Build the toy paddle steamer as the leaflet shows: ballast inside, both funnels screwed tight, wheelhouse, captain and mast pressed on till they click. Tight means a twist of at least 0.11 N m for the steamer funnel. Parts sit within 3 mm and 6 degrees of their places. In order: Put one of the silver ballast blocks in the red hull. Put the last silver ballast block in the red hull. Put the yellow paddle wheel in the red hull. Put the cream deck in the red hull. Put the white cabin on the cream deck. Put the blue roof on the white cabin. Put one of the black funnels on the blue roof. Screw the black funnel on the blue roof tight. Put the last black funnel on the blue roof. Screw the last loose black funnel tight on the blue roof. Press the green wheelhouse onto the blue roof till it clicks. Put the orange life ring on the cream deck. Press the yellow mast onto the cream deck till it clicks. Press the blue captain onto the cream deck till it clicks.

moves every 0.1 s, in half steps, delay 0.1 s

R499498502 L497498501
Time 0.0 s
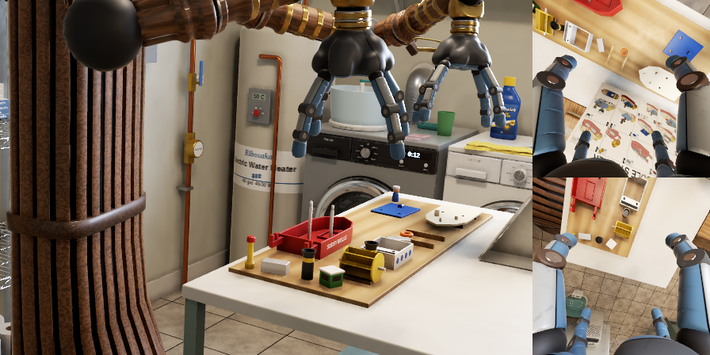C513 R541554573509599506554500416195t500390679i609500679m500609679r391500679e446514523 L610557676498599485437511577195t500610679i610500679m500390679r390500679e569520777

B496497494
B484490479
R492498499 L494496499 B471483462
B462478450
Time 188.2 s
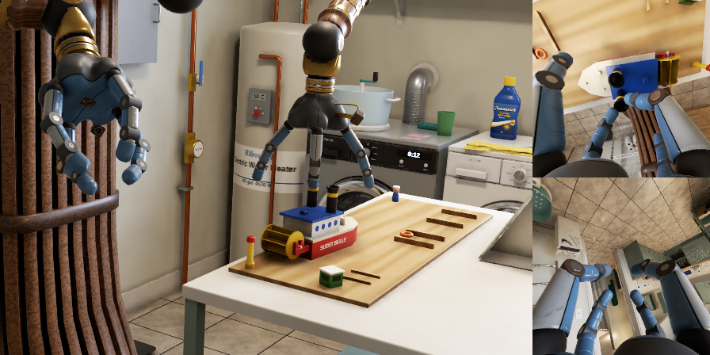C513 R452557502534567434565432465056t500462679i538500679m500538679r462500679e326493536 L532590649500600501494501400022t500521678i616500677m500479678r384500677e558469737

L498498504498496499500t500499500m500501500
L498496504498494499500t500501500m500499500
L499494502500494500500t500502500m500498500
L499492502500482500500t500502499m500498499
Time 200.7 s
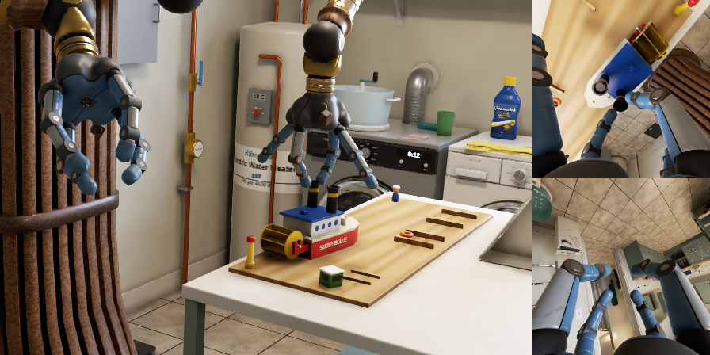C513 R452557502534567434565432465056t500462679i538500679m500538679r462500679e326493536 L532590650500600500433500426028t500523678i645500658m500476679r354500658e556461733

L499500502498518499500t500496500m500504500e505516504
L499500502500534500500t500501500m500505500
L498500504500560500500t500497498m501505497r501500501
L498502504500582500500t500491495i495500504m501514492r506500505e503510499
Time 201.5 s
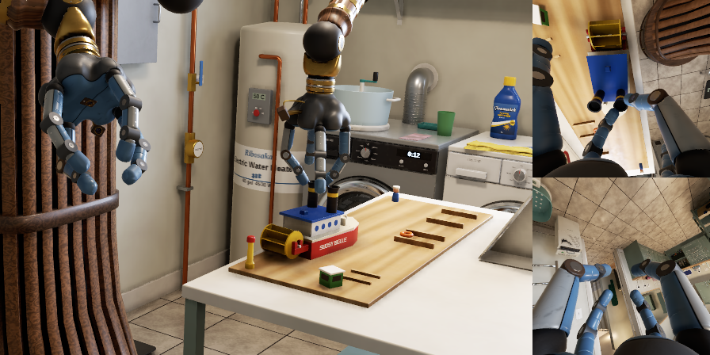C513 R452557502534567434565432465056t500462679i538500679m500538679r462500679e326493536 L532590650500600500400500507021t500520678i638500664m498479678r362500664e557465736

L499500502500592500500i492500505r508500505e502506496
L499500502500592500500i492500505r508500505e502504496
L499500502500592500500i492500505m503522487r508500505e502506496
L499502502500592500500i492500505r508500505e502506496
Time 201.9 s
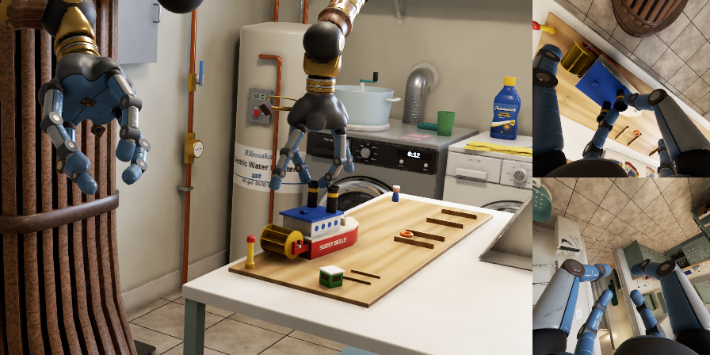C513 R452557502534567434565432465056t500462679i538500679m500538679r462500679e326493536 L532590650500600500429500571021t500520678i628500670m498479678r372500670e557465736

L498502504500592500500i491500505r509500505
L497500503500592500500i491500504r508500504e501502498
L497502503499592502500
L498502504500592500500i496500502r504500502e502506496
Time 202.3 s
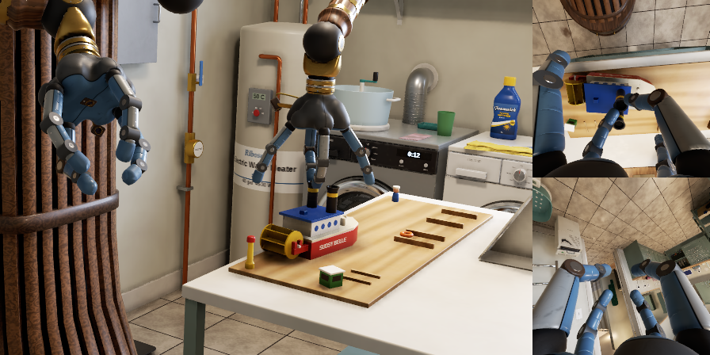C513 R452557502534567434565432465056t500462679i538500679m500538679r462500679e326493536 L532590650500600500493500600021t500520678i618500676m499479678r381500676e557466736

L498502504500590500500
L498502504500592500500e502504496
L498502504500592500500
L498502504500592500500e501506494
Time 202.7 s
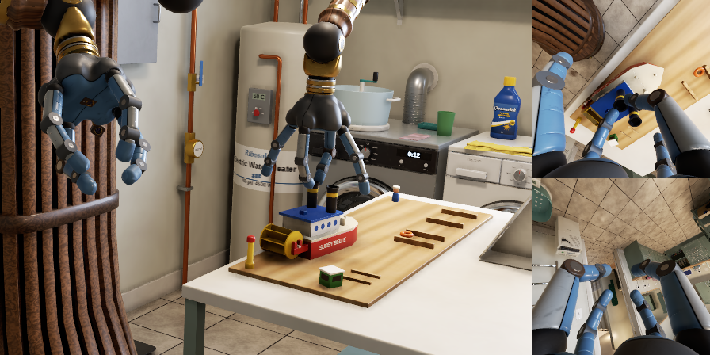C513 R452557502534567434565432465056t500462679i538500679m500538679r462500679e326493536 L532590650500600500560500580021t500520678i616500677m499479678r384500677e558466736

L498502504500592500500e500502496
L498502504500592500500
L498502505500592500500e501504498
L499504506500590500500
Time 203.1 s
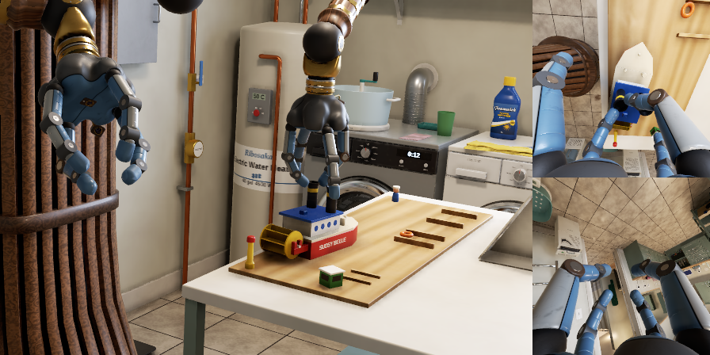C513 R452557502534567434565432465056t500462679i538500679m500538679r462500679e326493536 L532590649500600500598500521021t500520678i616500677m499479678r384500677e558467736

L499504506500590500500e502504496
L500504504500590500500
L500504504500580500500e501504494
L500504504500564500500
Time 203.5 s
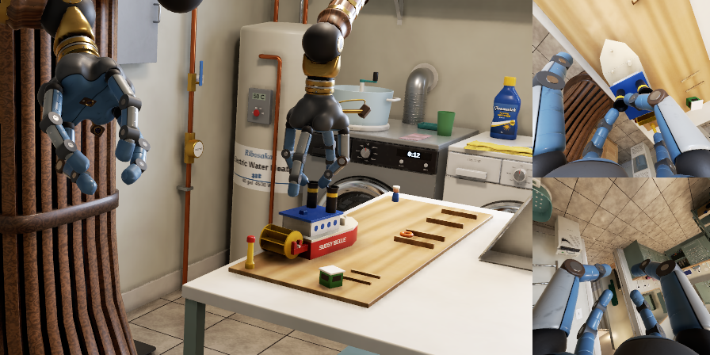C513 R452557502534567434565432465056t500462679i538500679m500538679r462500679e326493536 L532590649500600500592500460021t500520678i616500677m499479678r384500677e558467736

L500504504500554500500t499486492m504522487
L502504505500552500500e501506498
L502504505500554500500
L500504504500554500500
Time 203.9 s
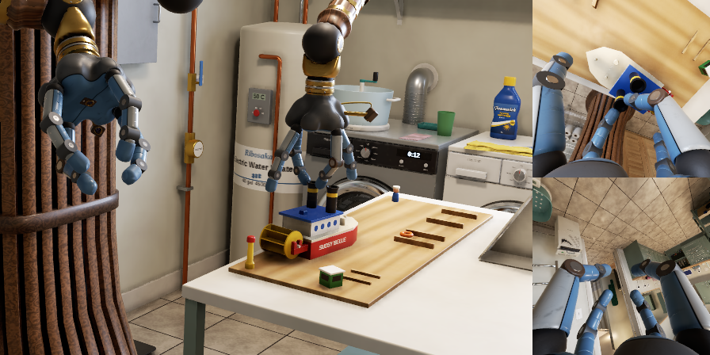C513 R452557502534567434565432465056t500462679i538500679m500538679r462500679e326493536 L532590650500600500560500420021t500520678i616500677m498479678r384500677e558467736

L500504504500554500500e501502494
L500504504500552500500
L500504504500534500500t499486492m507522487
hold
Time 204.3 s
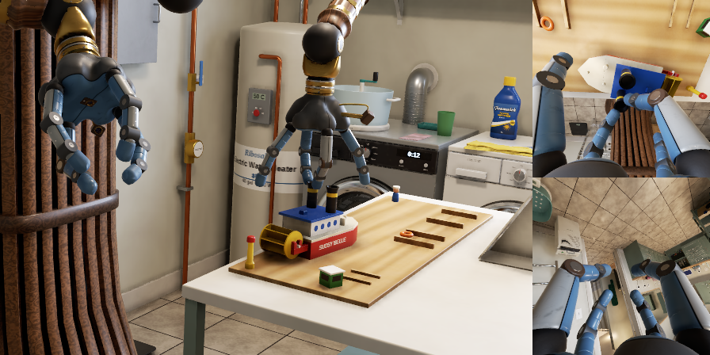C513 R452557502534567434565432465056t500462679i538500679m500538679r462500679e326493536 L532590650500600500525500403021t500520678i616500677m496479678r384500677e558467736

L500504504500502500500t499486492m510522487
hold
Lt499486492
L498504504500492500500t499486492m511522487
L498504504500486500500t499486492
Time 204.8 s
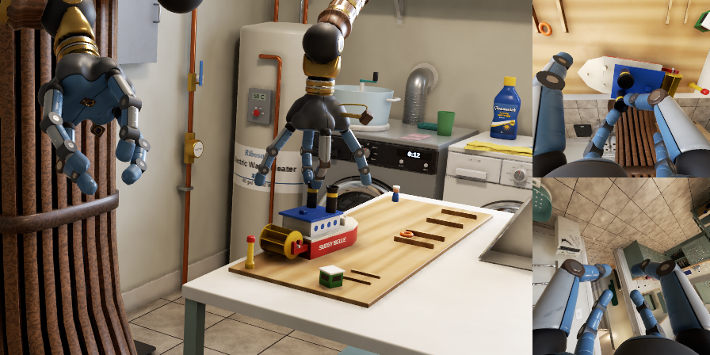C513 R452557502534567434565432465056t500462679i538500679m500538679r462500679e326493536 L532590650500600500523500403021t500520678i616500677m496479678r384500677e558467736

L500504504500484500500t499486492
L500504504500486500500t499486492
L500504504500490500500t498486492
Lt498486492
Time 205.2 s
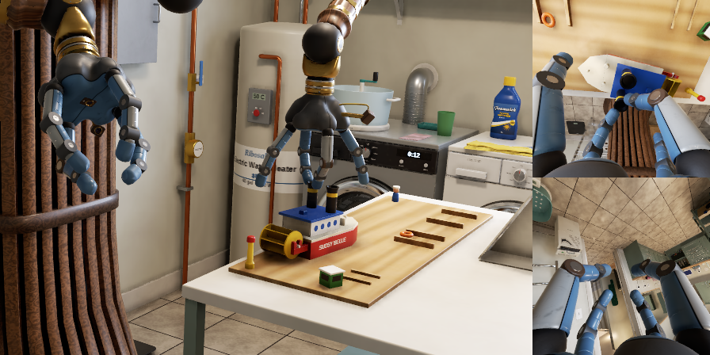C513 R452557502534567434565432465056t500462679i538500679m500538679r462500679e326493536 L532590650500600500533500405021t500520678i616500677m498479678r384500677e558467736

Lt498486492
Lt498486492
L499500502t498486492
Lt498486492
Lt498486492
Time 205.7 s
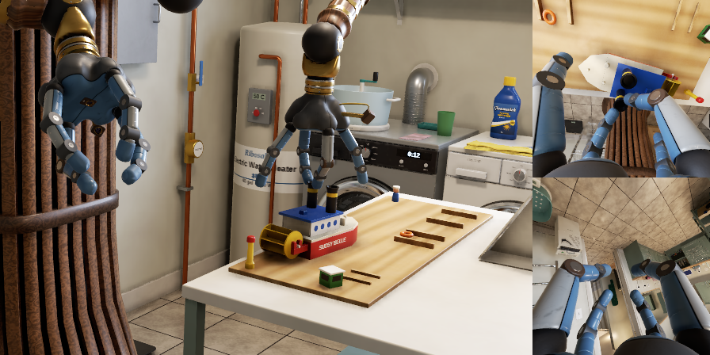C513 R452557502534567434565432465056t500462679i538500679m500538679r462500679e326493536 L531590649500600500534500406021t500520678i616500677m499479678r384500677e558467736

L500500504t498486492
L499498502t498486492
Lt498486492
L498500504t498486492
Lt498486492m505521487
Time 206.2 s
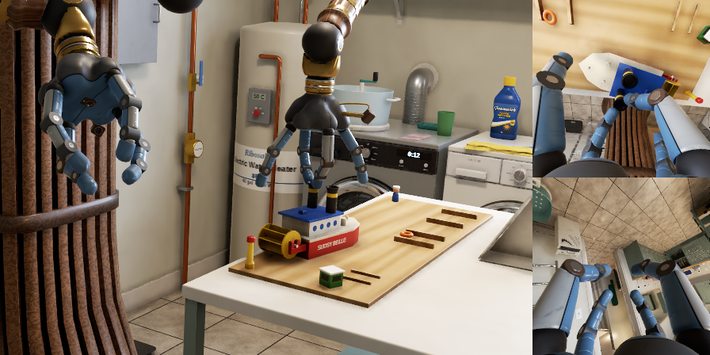C513 R452557502534567434565432465056t500462679i538500679m500538679r462500679e326493536 L531590649500600500535500406021t500520678i616500677m501479678r384500677e558467736

Lt498486492
Lt499492496m502512494
L500502504t500499500m500501500
L502504505t500501500m500499500
Lt500501500m501499500
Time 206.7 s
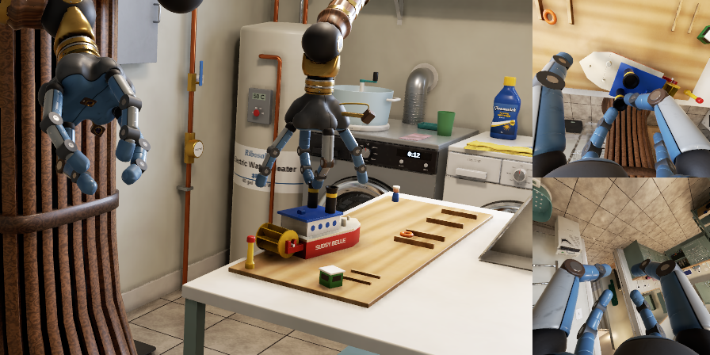C513 R452557502534567434565432465056t500462679i538500679m500538679r462500679e326493536 L531590650500600500535500406022t500521678i616500677m501479678r384500677e558467736

Lt500502499m501498499
Lt500502499m501497499
Lt500503499m501497499
hold
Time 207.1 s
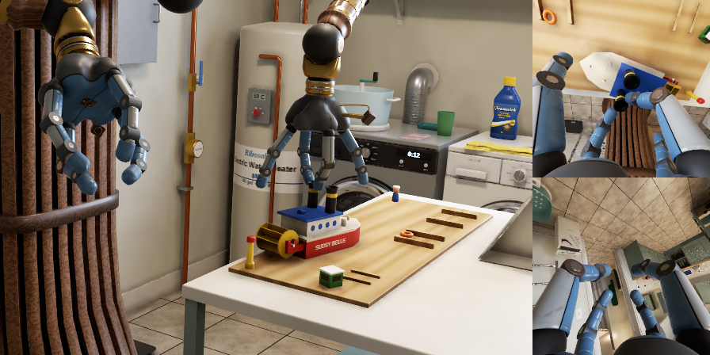C513 R452557502534567434565432465056t500462679i538500679m500538679r462500679e326493536 L532591650500600500535500406027t500524678i616500677m502477677r384500677e558468736

L499498502i506500497m500498501r494500497
L499496502t500501501i516500491m499498501r483500491
L499494502t500501501i520500488m498498501r480500489
Lt500501501i520500488r482500488
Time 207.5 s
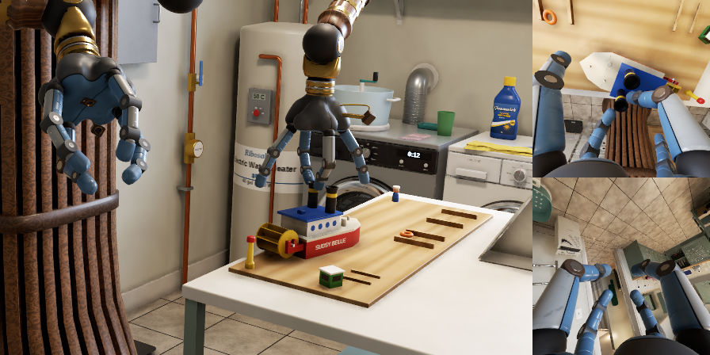C513 R452557502534567434565432465056t500462679i538500679m500538679r462500679e326493536 L532590650500600500535500406032t500526678i621500674m502474678r378500674e558468736

L498490504t500501501i516500489m499499501r488500491
L498476504i510500492r495500496
L498462504i505500495r495500496
L499456502i502500498r495500496e492472507
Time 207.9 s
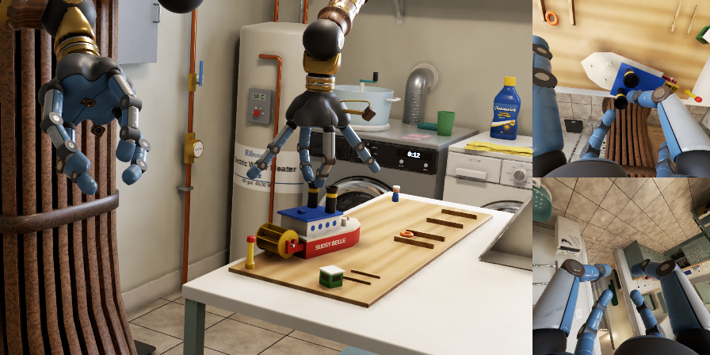C513 R452557502534567434565432465056t500462679i538500679m500538679r462500679e326493536 L532588650500600500535500406035t500527679i644500660m501472679r363500665e558466737

L501466503i505500496r495500496e493478501
L499484502i505500496r495500496
Li504500496r495500496
Li501500499
